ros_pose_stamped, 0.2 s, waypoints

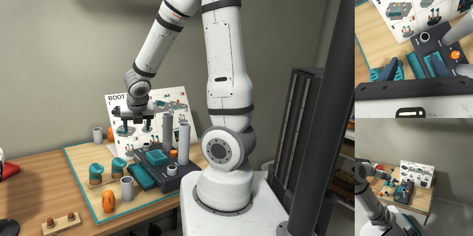R 322 -297 212, 8 -50 -86, -99 -16 1, 69. Base. Camera 228 565 574, -6 -94 -35, -100 5 3
pose: {position: {x: 0.3220, y: -0.2975, z: 0.2124}, orientation: {x: 0.737, y: -0.623, z: 0.197, w: 0.172}}
gripper: {position: 0.0685}
base: {forward: 0.0000, left: 0.0000, turn_left: 0.000}

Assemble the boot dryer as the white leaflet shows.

pose: {position: {x: 0.3454, y: -0.2771, z: 0.1838}, orientation: {x: 0.790, y: -0.563, z: 0.196, w: 0.143}}
